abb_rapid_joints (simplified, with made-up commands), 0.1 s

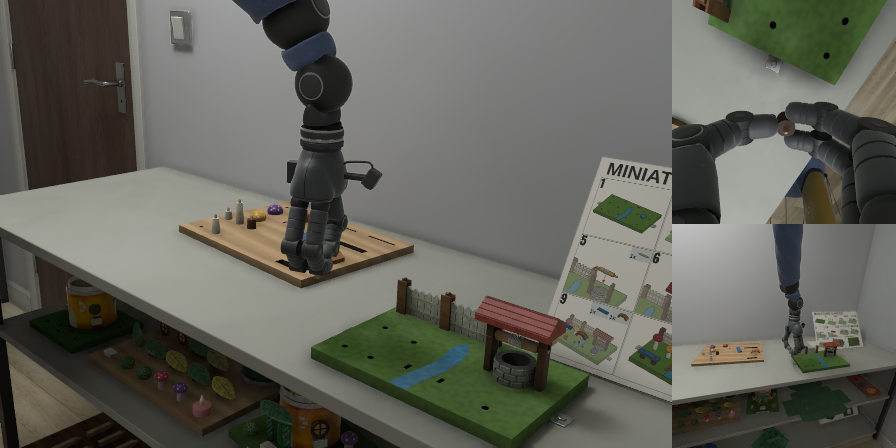R joints 12 131 -65 105 -34 28 -95, 259 -918 104, 1 2 -100, -99 -11 -1, 5, tips 0 -17 158, 15 10 160, -15 11 160. Torso joints 609. Base. Camera -589 -1389 475, 85 44 -30, 47 -88 2
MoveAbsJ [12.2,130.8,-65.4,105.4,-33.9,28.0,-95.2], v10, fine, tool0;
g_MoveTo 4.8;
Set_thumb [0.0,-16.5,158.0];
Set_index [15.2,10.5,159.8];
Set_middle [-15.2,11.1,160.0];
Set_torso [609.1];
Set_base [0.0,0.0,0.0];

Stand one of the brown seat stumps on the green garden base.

MoveAbsJ [12.1,129.4,-68.7,100.9,-32.5,29.6,-98.1], v300, fine, tool0;
g_MoveTo 0.0;
Set_thumb [0.0,-12.4,156.0];
Set_index [15.2,6.4,157.8];
Set_middle [-15.2,6.0,157.1];
